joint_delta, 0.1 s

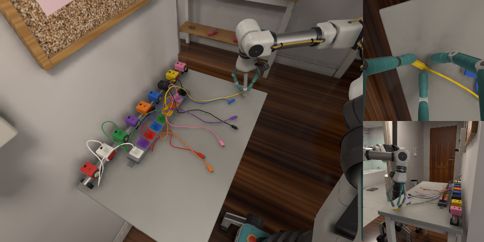R joints 120 96 -122 126 80 -96 -15, 365 -534 27, -12 -13 -98, 68 71 -18, 26, tips 0 -20 199, 17 10 199, -17 10 199. Torso joints 278. Base. Camera 277 201 681, 32 -53 -79, -88 -47 -4

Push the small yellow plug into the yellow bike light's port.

R491502496505486512465499t500501500i500500500m500500500 B500500500
